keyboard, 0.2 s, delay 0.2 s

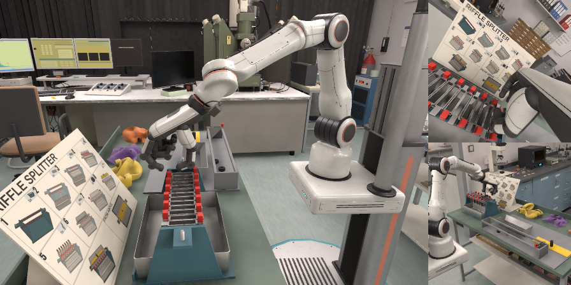R -125 347 704, -3 100 2, -100 -3 -5, 18, tips 24 37 155, 25 91 157, 9 61 104, -14 58 91, -30 56 83. Base. Camera 509, 0 35 94, 100 -1 0

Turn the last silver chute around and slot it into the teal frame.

> d9 r7 w36 e8 x4
